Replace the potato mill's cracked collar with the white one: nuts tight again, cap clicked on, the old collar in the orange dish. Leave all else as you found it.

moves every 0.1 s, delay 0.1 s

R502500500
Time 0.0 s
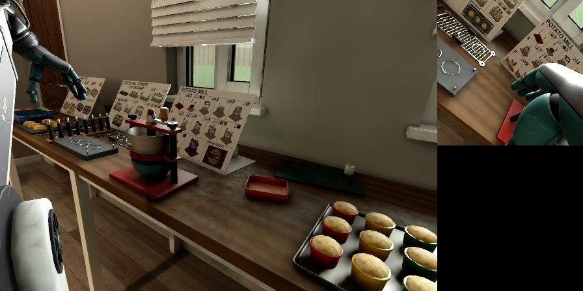C518 R388524418501600500554500584093t515490622i521603619m504605623r487605619l472601598e390485374

B496498500
B486492500
R501498499 B474485500
B463479500
B454475500
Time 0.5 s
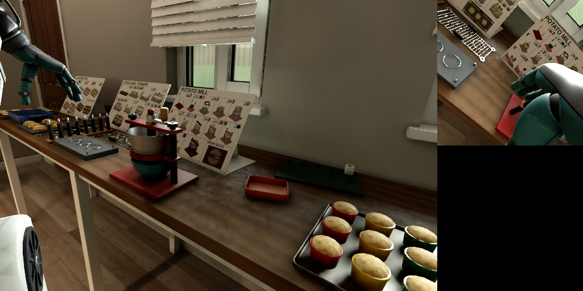C518 R388524409501600500554500584093t515490622i521603619m504605623r487605619l472601598e389485367

B450472500
B449471500
B453473501
B459477501
B469483500
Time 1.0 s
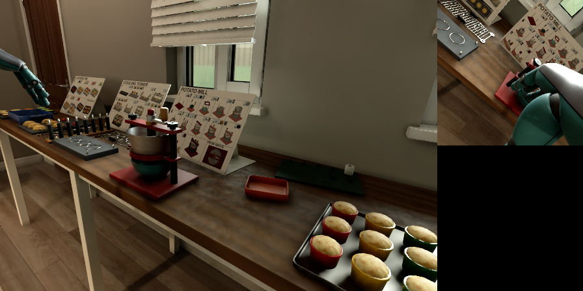C518 R386524379501600500554499584093t515490622i521603619m504605623r487605619l472601598e387485338

B482490500
hold
hold
hold
hold
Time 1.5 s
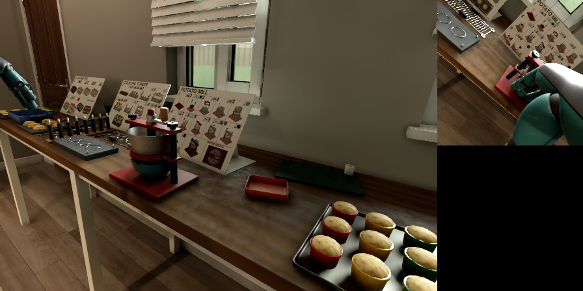C518 R386524373501600500554500584093t515490622i521603619m504605623r487605619l472601598e387485328

hold
hold
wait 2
Ri501500500r500495501l500499500
Rm501500500r500474502l501486506
Ri502500500m502500500r501442488l504458504
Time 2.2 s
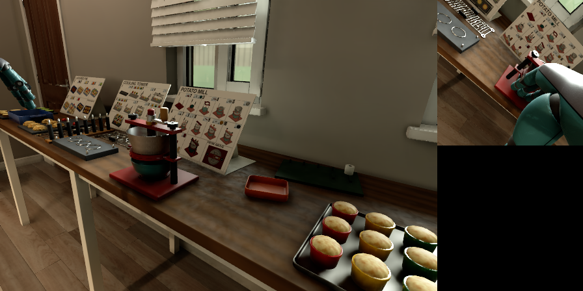C518 R386524372501600500554500584093t515490622i522603619m504605623r487602620l472601599e387485328

Rm502500500r503436465l508440486
Rr504455462l509448469
Rr503481469l506471471
Rr501496490l503492483
Rr500499497l502498493
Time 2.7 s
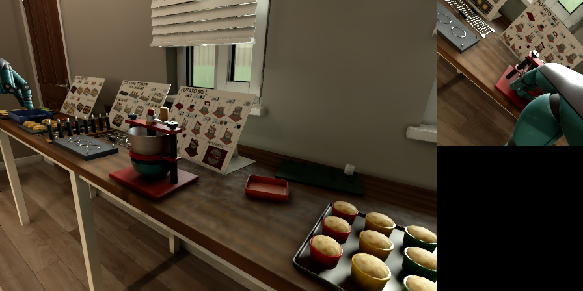C518 R386524372501600500554500584093t515490622i523603619m506605623r491532583l480534576e387485328

R506499504t500503500i500498501m500497500r500499496l502499496
R516497511t500507500i500494502m500493500l501499497
R527495519t500510500i500492503m500490500
R537494526500501500500t500511500i500490503m500489500
R543493529t500511500i500490502m500489500r500500499
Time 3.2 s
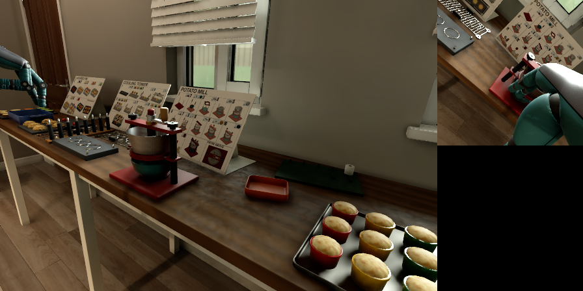C518 R394523378501600499554500584084t515498622i523597621m506597623r491531579l482532570e392484332

R545493531501502500500t500511500i500489501m500489500
R545493532t500510500i500489501m500489500
R546492532501501500500t500508500i500489500m500489500
R546492532t500506500i500489500m500489500
R545493532501502500500t500505500i500490500m500489500
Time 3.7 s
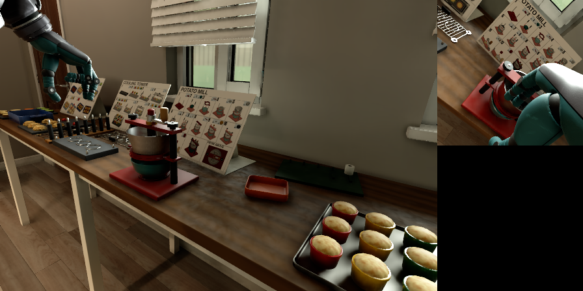C518 R418519394500600499556500583052t515513622i523580623m506580623r491531578l482532570e411480346

R545493532t500506500i500496500m500495500
R546493532t500507500i500496500m500496500
R545493531500501500500t500508500
R543494530t500506498i500492499m500493498r500500498l501500499
R537498526501501500500t500499500i500499500m500499500r500500499l501500500
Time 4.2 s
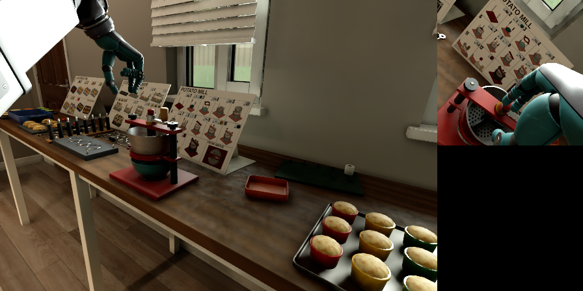C518 R442515410500600499557501582033t515523622i523571623m506571623r491531578l482532570e431476361

R526506518t500501500
R514509510t501513497i500496499m500496499r500499498l501500500
R506506504t500502500i500501500m500501500r501500500l500500501
Rr500501500
Rr500500501
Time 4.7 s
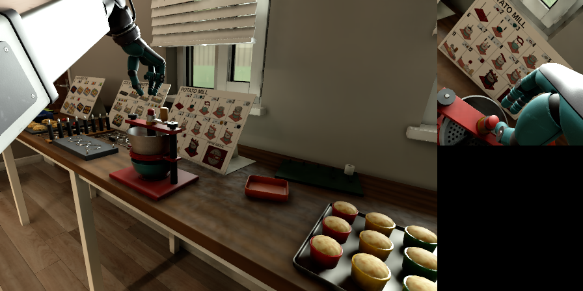C518 R452518417500600500558500582023t516529621i523568622m506568622r492531578l482532570e441477369

Rr499500500
hold
hold
R502499500
hold
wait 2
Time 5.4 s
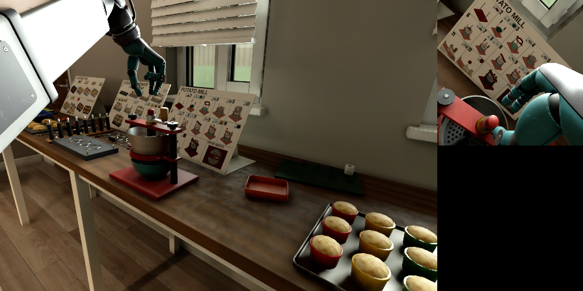C518 R452517417500600500558500582030t515525622i523570623m506570623r491531578l482532570e441477369

R504509502
R506518503
R506524504
R505524503
R503521502
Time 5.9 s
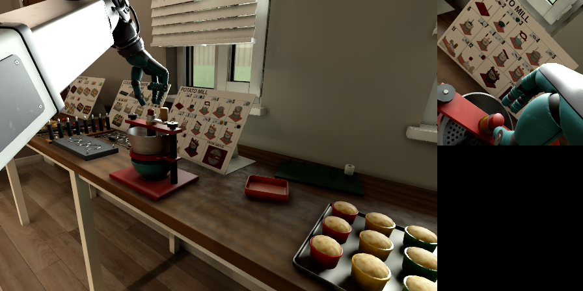C518 R453525418500600500558500582030t515525622i523570623m506570623r491531578l482532570e442483369

R502515501
R501508500
hold
hold
hold
Rt500504500i500497500m500497500
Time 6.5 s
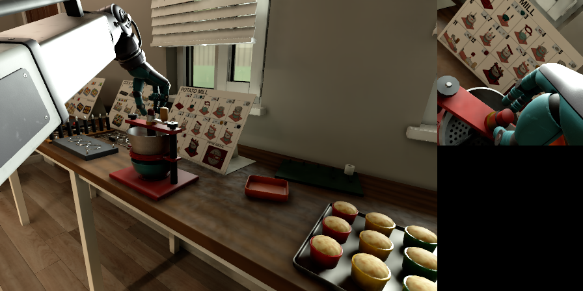C518 R454531418500600500558500582030t515525622i523570623m506570623r491531578l482532570e442489369

Rt500505500i500496500m500496500
Rt500505500i500496500m500496500
Rt500504500i500496500m500496500
Rt500504500i500496500m500496500
Rt500504500i500496500m500496500
Rt500504500i500495499m500496500
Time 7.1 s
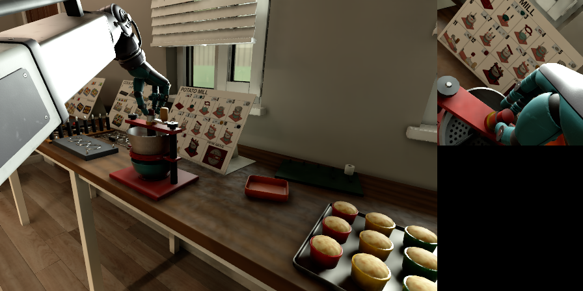C518 R454531418500600500558500582018t515531622i523564623m506564623r491531578l482532570e442489369

Rt500499500i500495499m500496500
Rt500501500i500501500m501500500
Rt501514495i499495499m500495498r500499497l501500499
Rt503528487i498489497m499489494r501499496l502499496
Rt505534481i497482494m499483491
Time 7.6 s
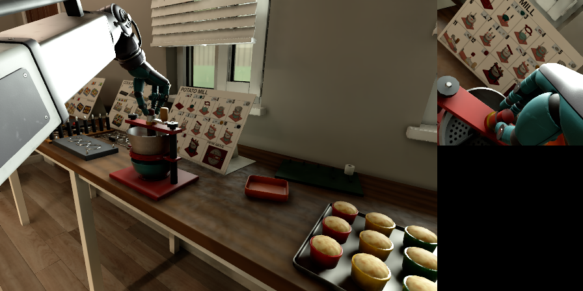C518 R454531418500600500558500582014t515533622i523562623m506562623r491531578l482532570e442489369

R502498500t504532483r500499496l502499496
R502496500i498482494m499483491r500499496l502499496
R501494500r500499496
R501494500r500499496l501499496
R501494500i496485495r500499496l501500497
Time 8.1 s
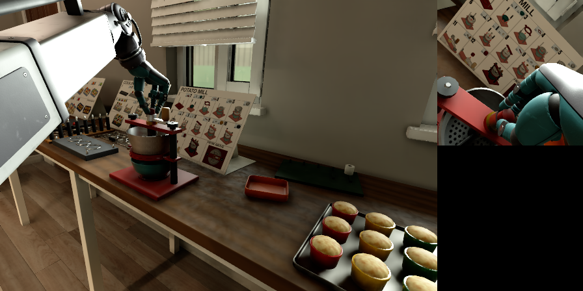C518 R454530418500600500558500582010t516535621i525559622m506561622r492530573l484530564e442488369

R501497500t502523489i497491497m500485493r500499496l500500497
R501498500t502520491i497492498m500486494r500499496l500500498
R502497500r500499496l500500498
Rt501520491r500500496l500501498
hold
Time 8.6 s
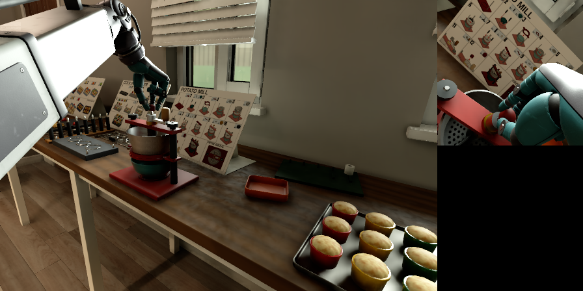C518 R454528418500600500558500582009t516536621i524559622m504561623r492528568l483530559e442486369

hold
R499487502t500516493i498494498m501490495r500500497l501501500
R494476507t500513495i499495498m502492496
R482479518t499510496i499497499m502493497
R471489530t499509497i499498499m501494497
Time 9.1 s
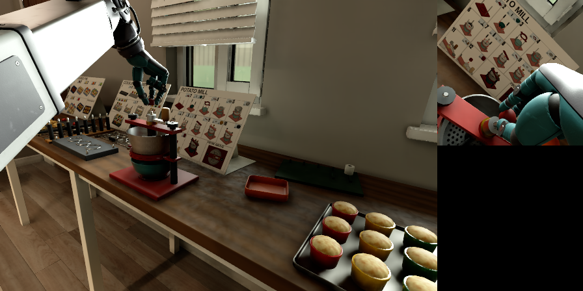C518 R453522419500600500558500582010t516535621i524559622m505562623r492528565l483531557e441482371

R464497537t500508498i499499500m500494498
R462502538i499497499
R464510536t501509497
R467520534i499495499m500491497
R473533528i499496499
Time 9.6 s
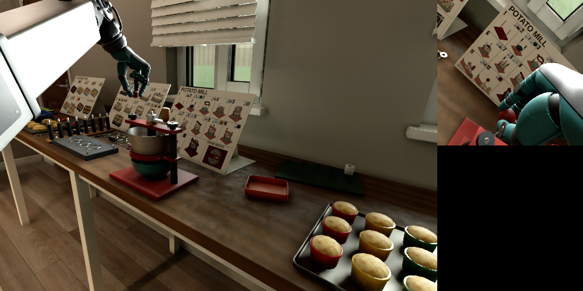C518 R434522438500600500558500581011t515535622i524560622m506563623r492528564l483531556e425480390

R479543521m500493497
R485549515
R490551511
R492553509t500509497i499498499
R492553509
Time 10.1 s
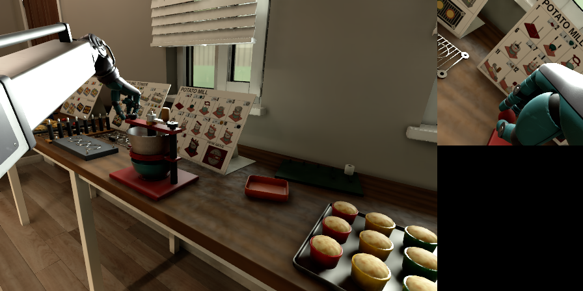C518 R423545450500600500558500582011t515535622i524559622m506562623r492528564l483531556e416500401

R493553508500501500500t500508497
R494552507
R497547504
R500540501
R501529500
